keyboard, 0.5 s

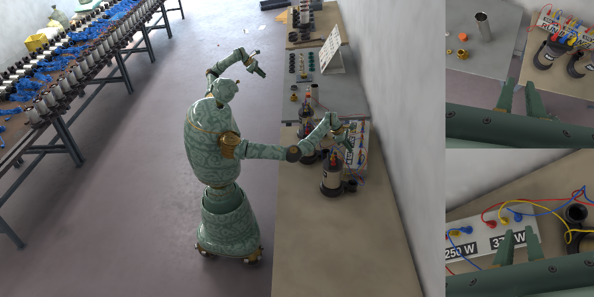R 490 1259 1482, 48 86 -19, -37 0 -93, 20. L 92 1041 2058, 63 77 -10, -14 -1 -99, 20. Base. Camera 1428, -10 61 79, 99 17 0

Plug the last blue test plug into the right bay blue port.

R> d7 r36 s20 k5 l12 z44
